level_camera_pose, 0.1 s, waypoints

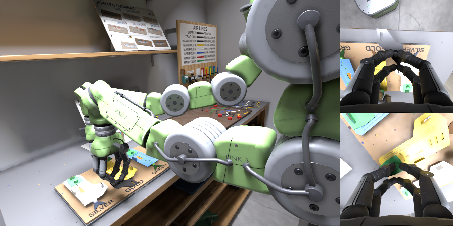R -293 368 652, 0 100 0, 33 0 -94, 6, tips 18 -8 146, 18 14 146, -18 6 145, -18 -5 146. L -195 350 496, 0 100 0, -65 0 -76, 7, tips 18 10 147, 18 -13 147, -18 -5 145, -18 7 146. Base. Camera 439, -2 29 96, 100 6 0
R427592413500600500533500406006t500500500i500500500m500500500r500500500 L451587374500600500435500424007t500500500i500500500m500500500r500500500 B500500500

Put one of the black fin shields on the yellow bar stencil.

R427594413501600500534500406000t500511494i500483492m500486493r500515493 L451587374500600500435500424000t500493497i500509497m500505498r500494497 B500501500
